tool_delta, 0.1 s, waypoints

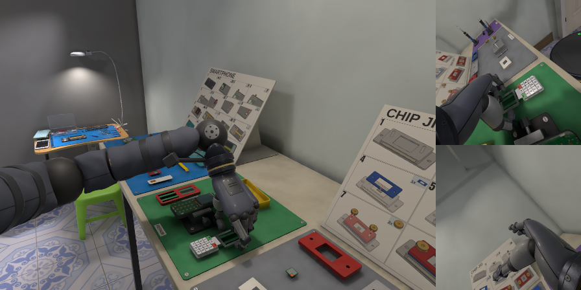R 229 122 -6, 25 -9 96, 87 -41 -27, 96, tips 15 -12 123, 21 106 124, 4 106 125, -13 107 122, -28 104 102. L 28 403 463, 0 100 0, -51 0 86, 29, tips 16 -17 107, 16 -78 107, 6 -43 74, -10 -40 65, -21 -39 59. Camera 406, 0 38 93, 100 -1 0

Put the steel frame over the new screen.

R500500500 L500500502500501500499t499499500i500500500m500499499r500500500l500500499
